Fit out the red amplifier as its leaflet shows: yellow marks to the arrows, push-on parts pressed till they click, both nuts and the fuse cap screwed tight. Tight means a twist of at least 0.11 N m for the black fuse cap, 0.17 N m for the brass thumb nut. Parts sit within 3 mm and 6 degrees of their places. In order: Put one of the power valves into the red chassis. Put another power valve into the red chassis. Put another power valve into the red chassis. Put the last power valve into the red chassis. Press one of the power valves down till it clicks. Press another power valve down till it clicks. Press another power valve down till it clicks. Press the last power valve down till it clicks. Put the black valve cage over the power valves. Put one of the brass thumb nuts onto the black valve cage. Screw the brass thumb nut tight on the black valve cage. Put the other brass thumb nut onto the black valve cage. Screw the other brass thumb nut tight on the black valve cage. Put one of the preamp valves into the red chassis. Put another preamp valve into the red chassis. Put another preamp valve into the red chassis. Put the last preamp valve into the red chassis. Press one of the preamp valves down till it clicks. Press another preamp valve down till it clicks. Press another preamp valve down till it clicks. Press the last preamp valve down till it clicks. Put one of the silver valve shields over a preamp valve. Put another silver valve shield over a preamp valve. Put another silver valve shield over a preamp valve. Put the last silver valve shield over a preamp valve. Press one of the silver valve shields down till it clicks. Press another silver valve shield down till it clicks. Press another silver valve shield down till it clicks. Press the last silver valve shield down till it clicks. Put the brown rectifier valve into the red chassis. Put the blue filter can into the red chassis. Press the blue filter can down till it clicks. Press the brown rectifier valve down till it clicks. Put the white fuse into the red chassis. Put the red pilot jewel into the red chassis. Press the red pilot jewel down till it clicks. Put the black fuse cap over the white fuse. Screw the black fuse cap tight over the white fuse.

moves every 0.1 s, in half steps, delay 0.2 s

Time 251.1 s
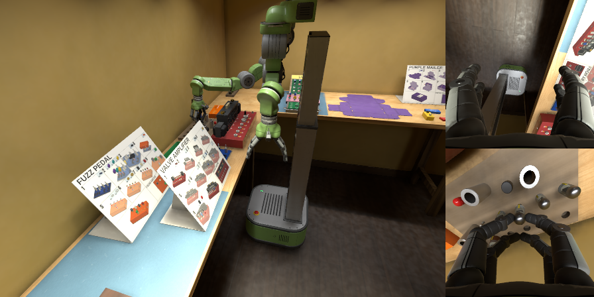C531 R450653607490599509437500423016t519485646i518516646m482507643r482493643e532595622 L537627450500600500402500518126t518574647i518426647m482426647r482574647e552586522

R575424416496506498500
R578436410495508496500
R584448408494502494500
R592462410496490493500
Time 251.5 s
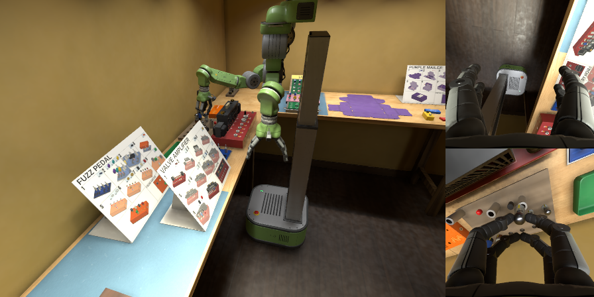C531 R464635593490599509438500422016t519485647i518516646m482507643r482493643e538594617 L537627450500600500402500518126t518574647i518426647m482426647r482574647e552586522

R602480415498474494500
R611502424500462496500
R614528436501458497500
R603550450501464502500
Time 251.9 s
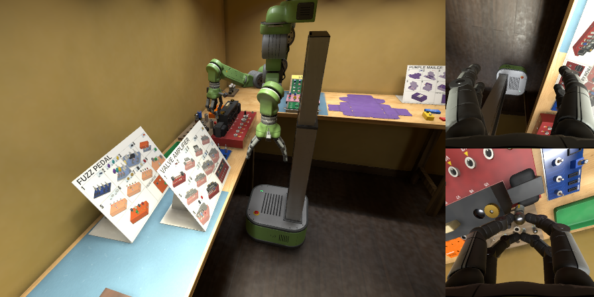C531 R482627574492600506444500417016t519485647i518516646m482507643r482493643e547592611 L537627450500600500402500518126t518574647i518426647m482426647r482574647e552586523

R585568462500478504500
R559568477500492504500
R530556488499502503500
R509536496498506501500
